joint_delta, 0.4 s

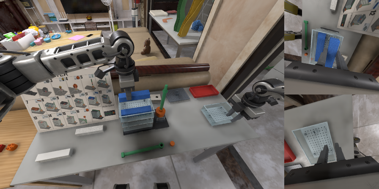R joints 82 78 -109 91 -92 63 -85, 385 -467 837, 0 0 -100, -99 -16 0, 22. L joints 81 22 -81 97 -97 97 -7, 427 48 979, 0 0 -100, 99 16 0, 28. Torso joints 441. Base. Camera 119 -2 1313, 67 -2 -74, -3 -100 0

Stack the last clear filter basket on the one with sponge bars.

L496501498501496496499472 B500500500
